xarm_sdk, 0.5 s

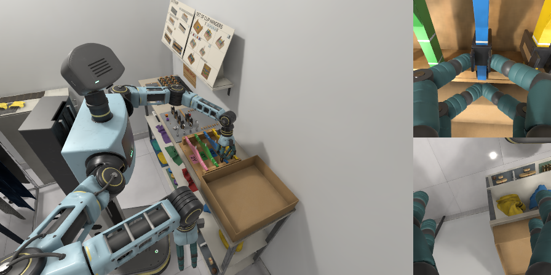R 289 -376 214, 0 0 -100, 0 100 0, 112, tips 19 -66 131, 19 66 131, -19 66 131, -19 -66 131. L 566 67 76, 2 -25 -97, 96 26 -5, 14, tips 19 14 128, 19 -16 130, -19 -4 126, -19 5 126. Base. Camera 260 -618 874, 20 71 -67, 98 -20 7
right.set_servo_cartesian([289.4, -376.4, 213.8, 179.9, -0.1, -179.9])
right.set_gripper_position(850)
right.move_thumb(18.6, -65.8, 131.2)
right.move_index(18.6, 65.7, 131.2)
right.move_middle(-18.6, 65.7, 131.2)
right.move_ring(-18.6, -65.7, 131.2)
left.set_servo_cartesian([565.9, 67.3, 75.8, -176.8, 14.3, 106.0])
left.set_gripper_position(105)
left.move_thumb(18.8, 13.8, 127.8)
left.move_index(18.6, -16.1, 130.0)
left.move_middle(-18.6, -4.4, 126.3)
left.move_ring(-18.6, 5.1, 126.5)
base.move(0.0, 0.0, 0.0)

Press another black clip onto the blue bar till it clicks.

right.set_servo_cartesian([290.1, -375.8, 214.3, 180.0, -0.1, -179.9])
left.set_servo_cartesian([565.2, 67.9, 77.9, -176.8, 14.7, 106.3])
left.set_gripper_position(284)
left.move_thumb(18.8, 27.7, 129.9)
left.move_index(18.6, -27.7, 130.2)
left.move_middle(-18.6, -22.5, 129.7)
left.move_ring(-18.6, 22.2, 129.8)
base.move(-0.1, 0.2, 0.0)
